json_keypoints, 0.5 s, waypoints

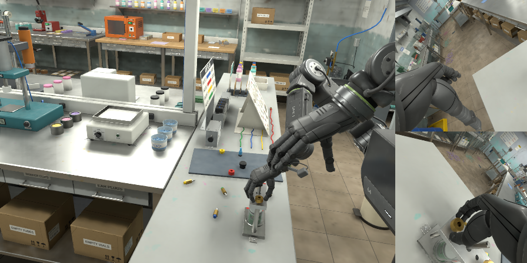R 468 -34 144, -1 -1 -100, 99 11 -1, 28, tips 13 18 105, 20 59 105, 5 60 105, -9 34 49, -18 34 44. L 487 300 455, 0 0 -100, -100 0 0, 81, tips 13 10 103, 18 -89 104, 3 -90 105, -11 -90 102, -24 -88 86. Base. Camera 665 771 719, 0 -91 -41, -100 -3 5
{"right": {"points": [468.6, -33.1, 263.8, 443.5, -36.7, 144.0, 491.7, -31.4, 143.5], "thumb": [12.5, 18.4, 104.8], "index": [20.0, 59.4, 105.0], "middle": [5.2, 59.5, 105.2], "ring": [-8.6, 34.3, 48.9], "little": [-18.0, 34.0, 44.5]}, "left": {"points": [487.0, 299.9, 574.5, 436.3, 299.8, 454.7, 536.9, 299.8, 454.4], "thumb": [12.6, 10.4, 103.3], "index": [17.7, -89.0, 104.3], "middle": [3.3, -89.5, 105.2], "ring": [-10.5, -90.1, 102.1], "little": [-23.7, -87.9, 85.7]}, "base": [0.0, 0.0, 0.000]}

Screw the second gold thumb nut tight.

{"right": {"points": [467.5, -33.4, 263.7, 459.0, -57.3, 143.9, 475.5, -11.3, 143.5], "thumb": [12.7, 18.7, 104.8], "index": [20.0, 59.6, 104.9], "middle": [5.2, 60.0, 105.2], "ring": [-7.9, 33.5, 54.5], "little": [-17.7, 32.8, 49.4]}, "left": {"points": [486.0, 301.4, 574.6, 435.5, 301.4, 454.6, 536.1, 301.4, 454.5]}, "base": [0.2, -0.7, 0.001]}
